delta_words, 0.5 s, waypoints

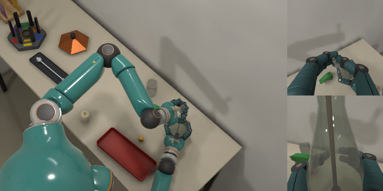R 241 1509 862, 30 0 95, 95 1 -30, 20, tips 0 -21 139, 12 16 139, -12 17 139. L 230 1340 819, 62 57 54, 35 41 -84, 0, tips 0 9 144, 12 -1 143, -12 -11 147. Base. Camera 1607, 4 84 55, 100 -5 0

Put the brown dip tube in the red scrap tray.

R down 5 near 1 tipaway 0 close 15t500529485i500482491m500482491 L right 2 up 126 away 1 tipaway 0t500497499i500497502m500507498 B500500500
